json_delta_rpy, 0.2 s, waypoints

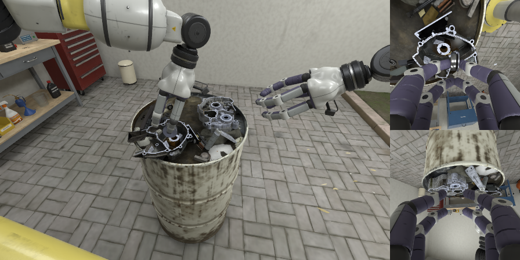R 802 -81 1066, 18 78 -60, -98 22 0, 45, tips 30 -35 234, 29 36 235, -29 35 235, -29 -35 234. L 627 291 1011, -23 29 -93, -95 -26 15, 16, tips 29 20 234, 29 -22 234, -29 -11 235, -29 8 236. Camera 152 24 1433, 73 22 -65, 28 -96 0

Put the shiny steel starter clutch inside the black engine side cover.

{"right": {"position": {"x": 0.1, "y": -0.3, "z": -0.1}, "rotation": {"roll": 0.0, "pitch": -0.1, "yaw": -0.1}, "grip": 0.23, "thumb": {"thumb_x": 0.0, "thumb_y": -0.2, "thumb_z": 0.7}, "index": {"index_x": 0.0, "index_y": 0.3, "index_z": 0.5}, "middle": {"middle_x": 0.0, "middle_y": -0.1, "middle_z": 0.1}, "ring": {"ring_x": 0.0, "ring_y": 0.4, "ring_z": -0.4}}, "left": {"position": {"x": -13.4, "y": -15.9, "z": -24.9}, "rotation": {"roll": -3.4, "pitch": -1.8, "yaw": 1.7}, "grip": 0.01, "thumb": {"thumb_x": 0.0, "thumb_y": -22.7, "thumb_z": -9.8}, "index": {"index_x": 0.0, "index_y": 33.1, "index_z": -15.0}, "middle": {"middle_x": 0.0, "middle_y": 34.9, "middle_z": -18.9}, "ring": {"ring_x": 0.0, "ring_y": -35.9, "ring_z": -20.0}}}
